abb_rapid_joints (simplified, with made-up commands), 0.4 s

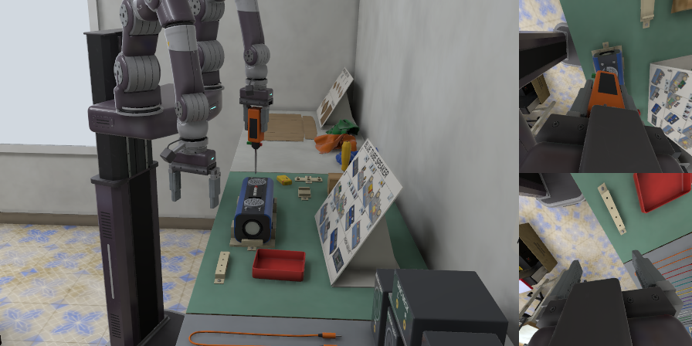R joints 33 21 35 108 0 16 -123, 326 -359 212, 0 0 -100, 100 1 0, 94. L joints -19 5 27 132 1 16 108, 283 109 277, 0 0 -100, 100 -1 0, 46. Torso joints 853. Base. Camera 935 -1401 697, -37 87 -33, 92 39 1
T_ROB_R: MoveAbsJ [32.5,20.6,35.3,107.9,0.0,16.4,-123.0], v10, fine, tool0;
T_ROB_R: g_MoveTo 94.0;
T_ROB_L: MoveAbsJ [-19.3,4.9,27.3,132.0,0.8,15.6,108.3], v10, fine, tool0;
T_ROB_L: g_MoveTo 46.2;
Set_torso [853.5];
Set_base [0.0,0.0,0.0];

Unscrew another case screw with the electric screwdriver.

T_ROB_R: MoveAbsJ [32.6,20.5,35.4,108.0,0.1,16.2,-123.2], v10, fine, tool0;
T_ROB_L: MoveAbsJ [-14.7,7.6,26.3,128.1,0.1,17.7,104.4], v100, fine, tool0;
T_ROB_L: g_MoveTo 36.3;
Set_base [-0.2,0.0,0.0];
